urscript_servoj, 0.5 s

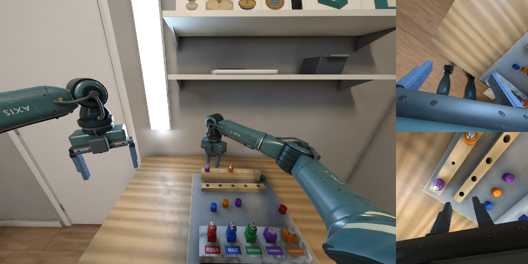R joints 80 43 -72 70 -100 99 -90, 562 -317 161, -2 0 -100, -90 -43 1, 40. L joints 110 19 -92 79 -72 98 -119, 492 62 305, 0 0 -100, 0 -100 0, 110. Torso joints 438. Base. Camera 114 -38 551, 84 -37 -40, -41 -91 0
servoj([1.4048, 0.7472, -1.2568, 1.2191, -1.7473, 1.7289, -1.5740]) # right
rq_move(162) # right
servoj([1.9183, 0.3340, -1.6002, 1.3832, -1.2635, 1.7138, -2.0754]) # left
rq_move(0) # left
set_torso([0.438])
set_base([0.000, 0.000, 0.0000])

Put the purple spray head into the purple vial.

servoj([1.4464, 0.5307, -1.3593, 0.7753, -1.7580, 1.5978, -2.4670]) # right
servoj([1.9179, 0.3344, -1.6000, 1.3842, -1.2630, 1.7136, -2.0746]) # left
set_base([0.000, 0.000, -0.0001])
